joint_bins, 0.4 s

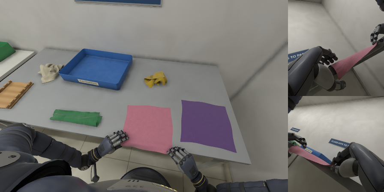R joints 32 47 -122 95 -118 -79 147, 278 -93 8, 59 71 -38, 24 30 92, 0, tips 15 40 125, 22 51 126, 4 50 127, -13 47 122, -28 48 109. L joints 32 50 -121 85 -120 -84 159, 299 153 -16, 60 -71 -38, -24 29 -93, 63, tips 15 -8 125, 21 -86 126, 4 -86 126, -13 -87 122, -28 -88 110. Torso joints 788. Base. Head 10 52. Camera 124 13 642, 60 11 -79, 17 -98 0

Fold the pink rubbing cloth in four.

128 128 128 128 128 128 128 0 128 128 128 128 128 128 128 128 128 128 128 128 128 128 128 135 132 122 139 130 130 122 139 128 122 127 128 130 128 128 130 127 128 132 128 128 132 128 128 128 128 128 128 128
